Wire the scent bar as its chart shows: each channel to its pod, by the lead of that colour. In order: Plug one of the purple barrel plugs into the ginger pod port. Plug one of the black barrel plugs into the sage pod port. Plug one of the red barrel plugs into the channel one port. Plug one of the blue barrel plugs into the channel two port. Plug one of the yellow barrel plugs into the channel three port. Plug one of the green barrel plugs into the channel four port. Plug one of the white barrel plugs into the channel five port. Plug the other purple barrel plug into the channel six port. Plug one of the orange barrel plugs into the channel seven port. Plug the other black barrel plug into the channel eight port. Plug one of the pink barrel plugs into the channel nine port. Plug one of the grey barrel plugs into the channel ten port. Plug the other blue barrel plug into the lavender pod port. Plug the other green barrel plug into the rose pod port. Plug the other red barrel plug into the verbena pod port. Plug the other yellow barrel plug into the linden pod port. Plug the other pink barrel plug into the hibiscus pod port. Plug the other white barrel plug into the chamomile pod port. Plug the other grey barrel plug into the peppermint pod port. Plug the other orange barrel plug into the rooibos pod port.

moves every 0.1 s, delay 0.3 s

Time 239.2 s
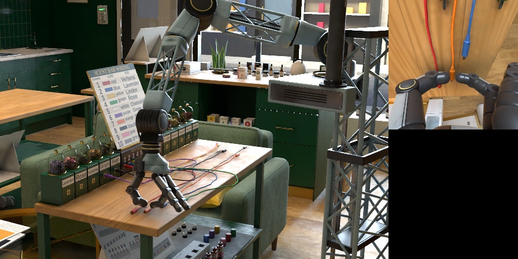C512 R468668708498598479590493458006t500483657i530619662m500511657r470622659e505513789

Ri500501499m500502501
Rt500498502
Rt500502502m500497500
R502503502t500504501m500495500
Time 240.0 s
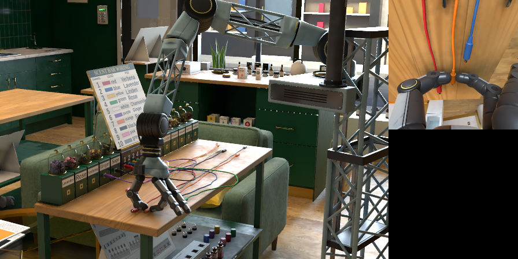C512 R467669709497598479590494458006t500485657i530625657m500514660r470625656e505513788

Rt500514492i500493506m500476484r500492506
Rt500514492i500492506r500492506
R502501501i500492506m500476484r500492506
R502497501i500492506r500492505
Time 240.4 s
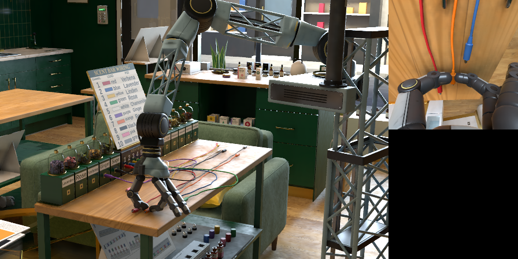C512 R468670709497598480590494458004t500485656i530619662m500512659r470618662e505513788

R501493501t500515492i500492505r500492505
R500488501t500514493i500492505m500477486r500492505
R500485501t500510495i500492505m500482490r500492505
R501483501t500507497i500492505m500487493r500492505
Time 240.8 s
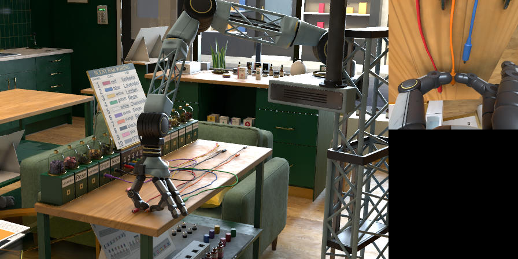C512 R468669709498598480590493458004t500485657i530611668m500512659r470609668e505512789

R501483500i500494503m500488493r500491504
R501483500t500507496i500498501
R500487500r500495502
Ri500499500
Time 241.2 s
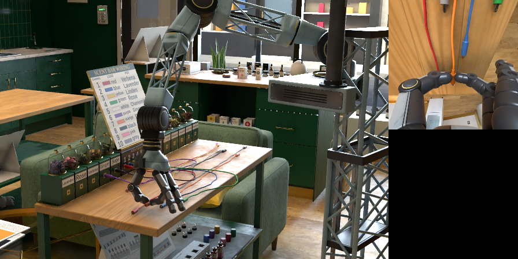C512 R468662709497598479590493458004t500485658i530600675m500512660r470599675e506507791

R500499500
hold
Ri500498501r500501500
hold
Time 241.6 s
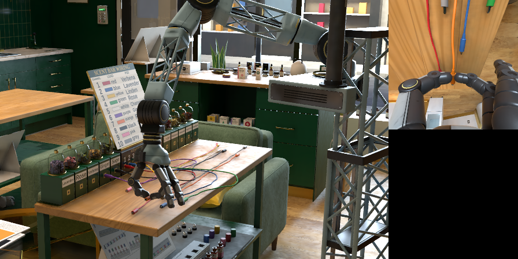C512 R468659709498598479590493458004t500486657i530598675m500512660r470594677e507505792

R500498501
R499489503500501499500
R498477506500504499500
R496466512499508498500
R496459517499511497500
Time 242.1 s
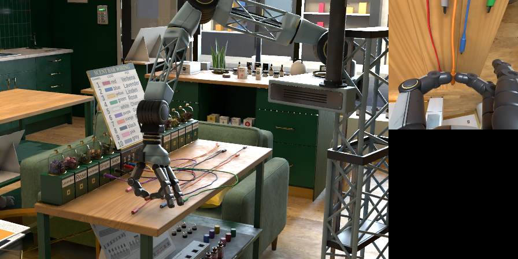C512 R468658709498598479590493457004t500486657i530596676m500512660r470595676e507504792

R493459528498514495500i500499500m500487493
R492462538498516495500t500509495m500484491
R490472547497517495500t500511494i500499500m500482489e513485548
R490481552497518495500t500512493m500480487
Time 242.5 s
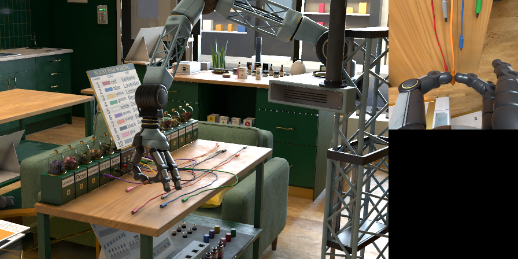C512 R466643716498598478583489445004t500485657i530596676m500512660r470595676e511494801

R491491556496518495500t500514491m500477485
R491496558496518495500t500515490m500475483
R494499558496517495500
R497501558496517496500t500514491i500499500m500477485r500499500
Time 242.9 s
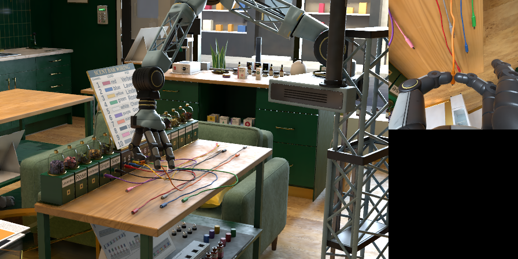C512 R462634736499597475566482427003t500486657i530595676m500512660r470595676e517488819

R500503557496517497500t500512493m500479487
R502504557495518497500t500510494i500498501m500483490r500498500
R506507558495518497500t500511493i500500501m500481488r500499500
R509509558495517497500t500513492m500479486r500501500
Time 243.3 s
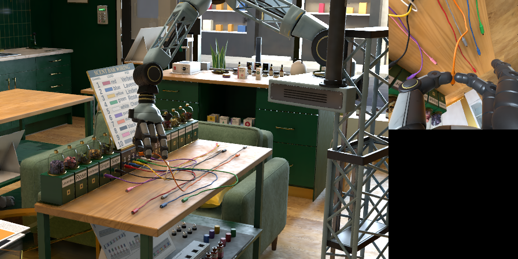C512 R460634756498595470548475416003t500486657i530594676m500512660r470594677e521488833

R512510556495517498500t500514491i500501500m500476484
R514511555495518498500m500477485
R514512556495518499500t500511493m500481488r500499500
R514512555494517499500t500513492m500479486
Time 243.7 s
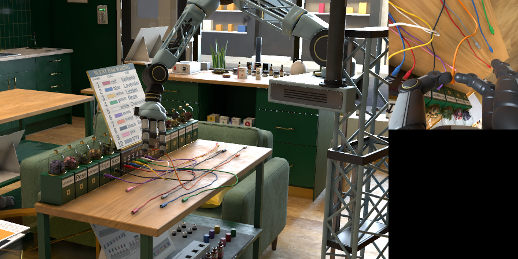C512 R463637781492593464522466408003t500486657i530594677m500512660r470594676e532489855

R514511555494517499500t500514491m500476484
R515512555494517499500m500477485
R512513555495517500500t500511493m500481488
R509516554495518500500
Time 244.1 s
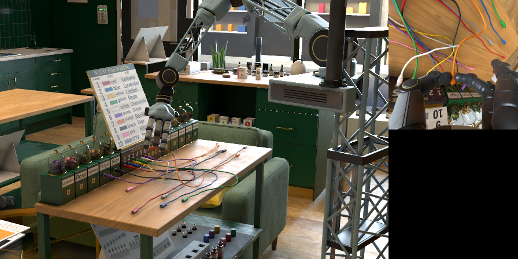C512 R468642803485590460498459409003t500486657i530594677m500512660r470593677e544492872

R503521552495517501500t500508495i500499500m500486492r500499501
R498525549495516501500t500510494m500483490r500500501
R493526541496513501500t500511493m500481488r500501500
R489524532498509501500t500513492i500501499m500479486
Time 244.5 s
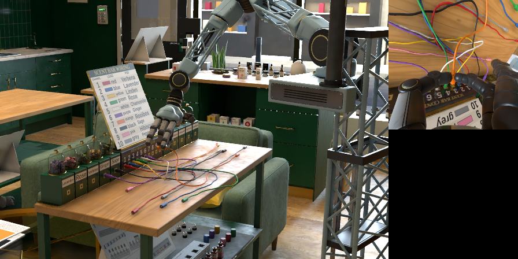C512 R471647823476588458479453414003t500486658i530594677m500512660r470593677e554497883

R489520522499505501500t500514491m500477484
R491516516500503501500t500515490m500475483
R495509509500502501500t500514491m500477485
Rt500511494i500497501m500482489r500497501
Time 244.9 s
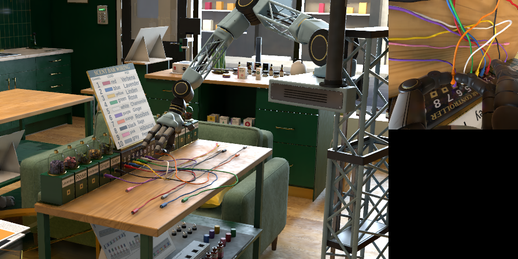C512 R468658839468585458466449421003t500486657i530594676m500512660r470594677e562513895

Rt500507496i500496502m500487493r500496501
Ri500498501m500488493r500498500
Ri500501500r500501499
Ri500514493r500513494
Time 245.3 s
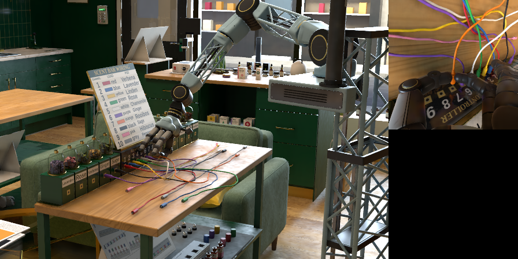C512 R466660841467585459465448422003t500486658i530593677m500512660r470593677e563516896

Ri500516492r500516492
Ri500515492r500515492
Ri500515491r500515491
Ri500514490r500514490
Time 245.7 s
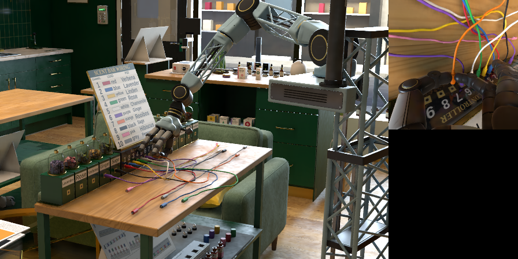C512 R466660841467585459465448422003t500486658i530599674m500512660r470598674e562515896

Ri500514489r500513490
Ri500511491r500510492
Rr500505496
hold
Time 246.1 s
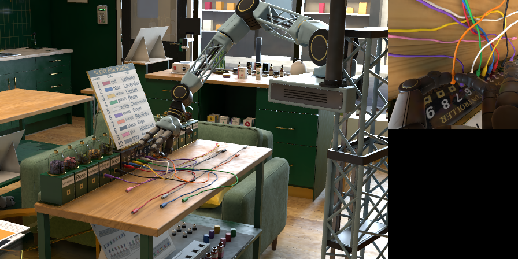C512 R466660841467585459465448422003t500486658i530618663m500512660r470616663e562515895

hold
R497500502499500499500
R494499503498500498500
R493500504
R495500502
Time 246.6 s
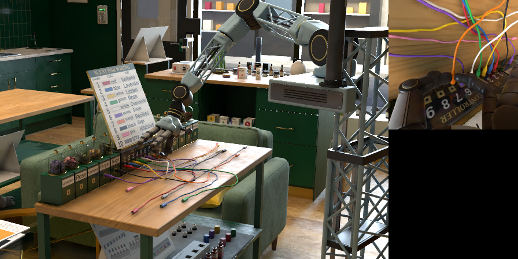C512 R466660841467585459465448422003t500486658i530626656m500512660r470623658e562516896

R497500501
R497500501
R497500502
R497500502
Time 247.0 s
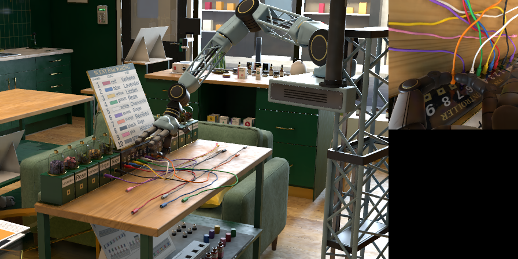C512 R464660842468585457464448423003t500486658i530626656m500512660r470623658e562518896

hold
hold
hold
Rt500503499i500497502m500495498r500500501
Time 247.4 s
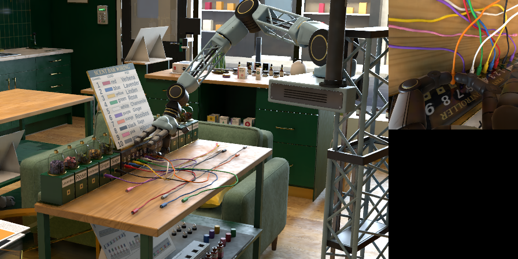C512 R463660843468585457464448423003t500486658i530626656m500512660r470623658e562518896

Rt500506497i500494505m500489494r500497503
Rt500511494i500493506m500482489r500492506
R498500501t500514491i500492506m500477485r500492506
Rt500515490i500492506m500475483r500492506
Rt500516489i500492506m500474482r500492506
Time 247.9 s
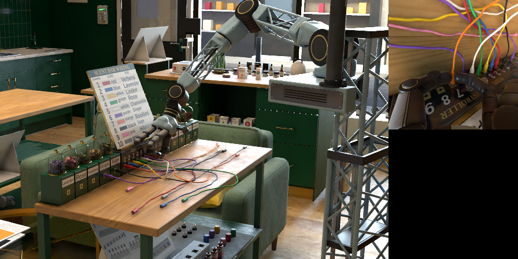C512 R463660843468585457464448423003t500485658i530621660m500512660r470621660e562518896

Ri500492505
R498500501500500500500i500492505r500492506
R497500502500499500500i500492505
R495500503501499499500i500492505
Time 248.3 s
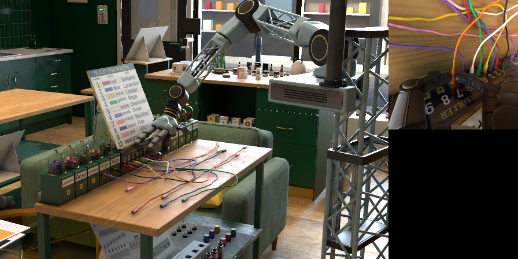C512 R463660843468585457465447423003t500485658i530613666m500512661r470617663e562519896

R494500503501499499500i500492505
R492500504501499499500i500492504
R491500504
R490500505501500499500
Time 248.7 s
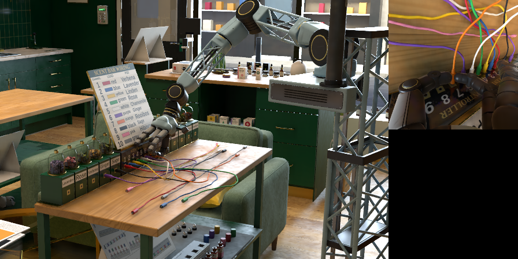C512 R462660843469584456466447422003t500485658i530601673m500512661r470617663e562520896

R489500505i500498501m500475482
R489500505
R489500504
R490500504500503498500
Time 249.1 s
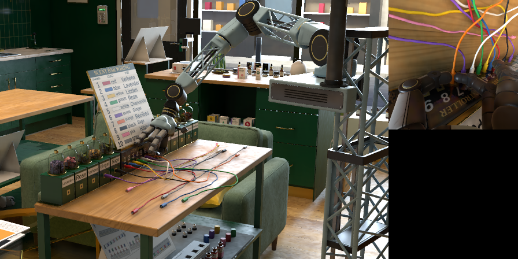C512 R461660844470584455470447421003t500485658i530596676m500512660r470617663e562522897

R493500503
R496500502
R498500501r500492505
R499500500
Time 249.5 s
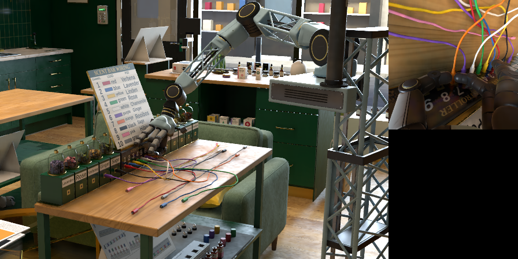C512 R461660844469584455471446421003t500485658i530595676m500512660r470616664e563523897

R498500501
R496500502
R494500503
R493500503
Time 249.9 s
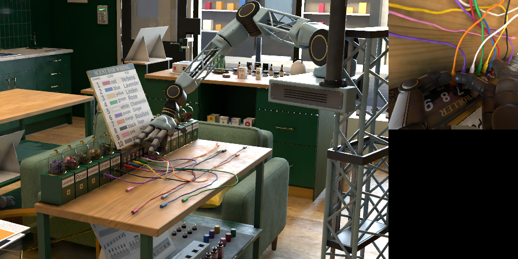C512 R461660844469584455470447421003t500485658i530595676m500512660r470616664e563522897

hold
R494500502
R495500502
hold
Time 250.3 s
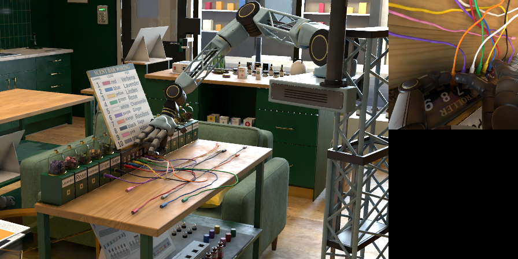C512 R461660844470584455471447421003t500485658i530595676m500512660r470616663e563522897

hold
R496500502t500509495m500486492r500496503
R498500501t500500499m500499500r500500501
Rt500499500m500501500r500499500
Rt500499500r500501499
Rt500499500m500501499r500499500
R498499501t500498500
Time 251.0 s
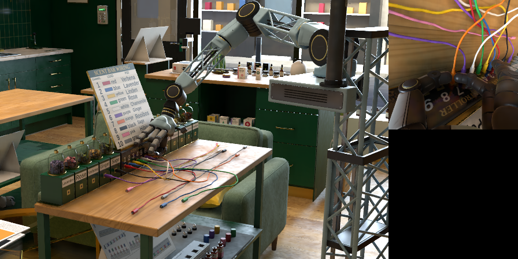C512 R461660844469584455470447421004t500485658i530595676m500512661r470617664e563522897

R500496503t500494500i500502499m500505500r500499500
R502492504t500493500i500515492m500507500r500503498
R507487506t500496500i500517491m500505500r500507495
R511484506i500516490r500508494
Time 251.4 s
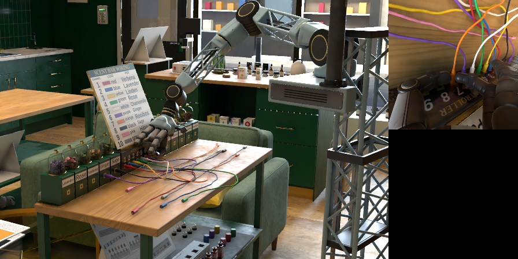C512 R461660844470584456470447421007t500483658i530595676m500514660r470616663e562521897

R515485505i500515489
R515487503i500512490
R509492501i500509493
R504496501i500505496
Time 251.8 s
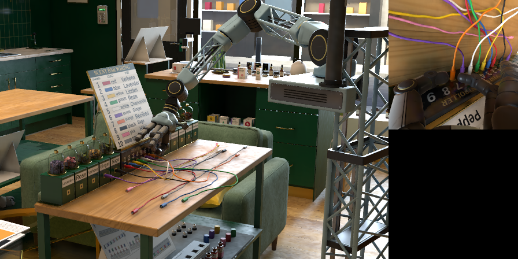C512 R464655846470585456468448421018t500478658i530613666m500519660r470623658e566515898

hold
hold
hold
R510495502501504500500
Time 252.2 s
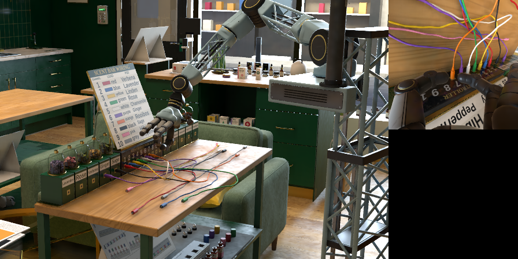C512 R467652846470585456467448421018t500478658i530625657m500519660r470624657e569513898

R520491505503508499500
R528488509504513499500
R529490511505516498500
R529493514505518497500
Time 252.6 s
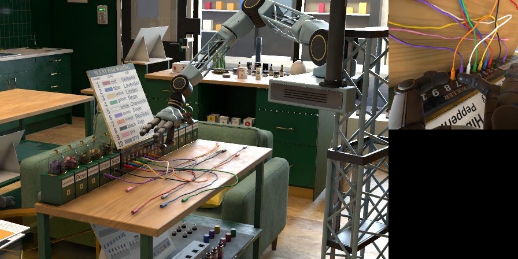C512 R470651847469585458464448422018t500478658i530624658m500519660r470624657e570507898

R528493515505519497500
R527494516505519497500
R526496517505519497500
R525497518505519496500
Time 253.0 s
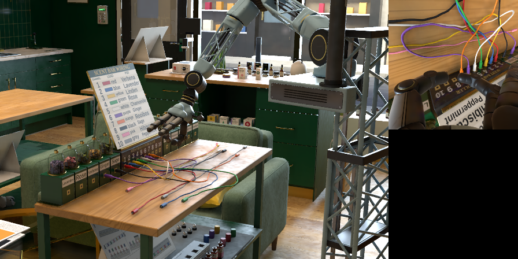C512 R480648851464588469449453428018t500478658i530624658m500519660r470624657e570493892

R525497519505519496500
R524497520505519495500
R524499520504519495500
R523500520504519495500
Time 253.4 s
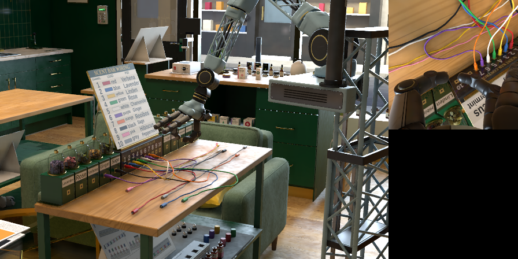C512 R490646859461591485429460442018t500478658i530624658m500519660r470624657e566479881

R524500520504519495500
R523499520503519494500
R522500520503519494500
R522501520503519494500
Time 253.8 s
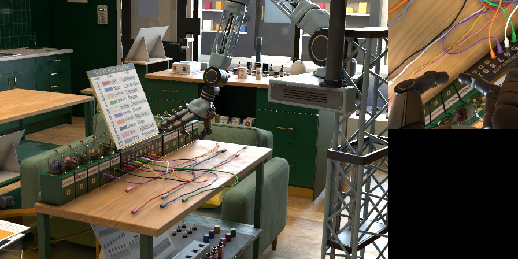C512 R501646868465594501413467464018t500478658i530624658m500520660r470624657e558469867

R523501520502519494500
R523501520502519493500
R523502521501519493500
R521503520501519494500
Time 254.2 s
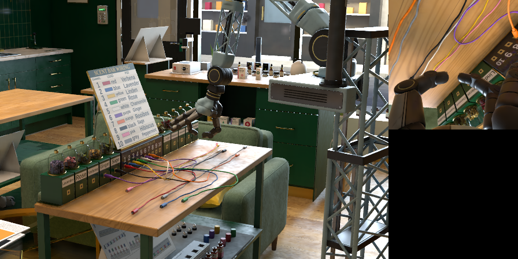C512 R509646876472595511405474485018t500478658i530624658m500520660r470624657e554467860

R522504520501519494500
R523505520500518493500
R523506520500518493500
R523508521500518494500
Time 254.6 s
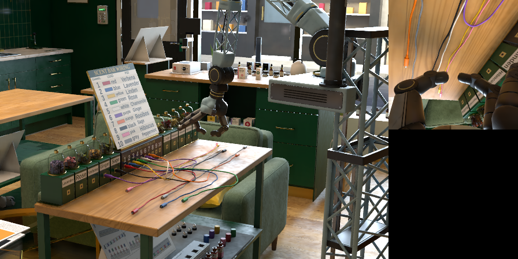C512 R520646885485597519403482514018t500478658i530624658m500520660r470624657e547466852

R524511520500516495500
R521512518499511496500
R516511513500506498500
R509507507500502499500
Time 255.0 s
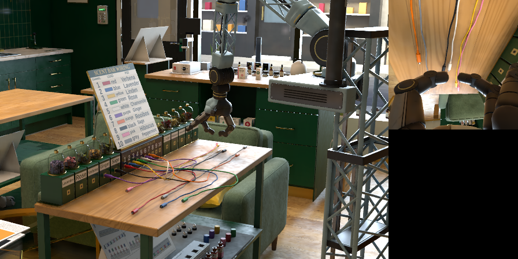C512 R530649894498598521408490538018t500478658i530624658m500520660r470624657e541471849

R504503502
hold
hold
hold
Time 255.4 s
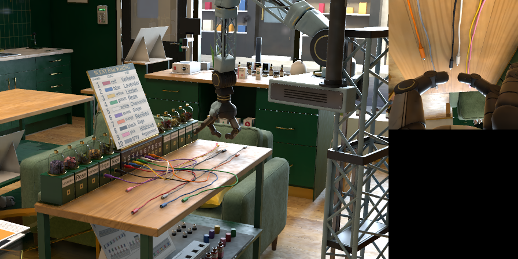C512 R535653898502598520411493545018t500478658i530624658m500520660r470624657e541474852

R503507505500501500500t500503500m500497500
R506515510500502500500t500504498i500499500m500493497r500498502
R508523514500503499500t500501500i500501499m500499500r500501500
R508526513500503500500t500501499m500497499r500500499
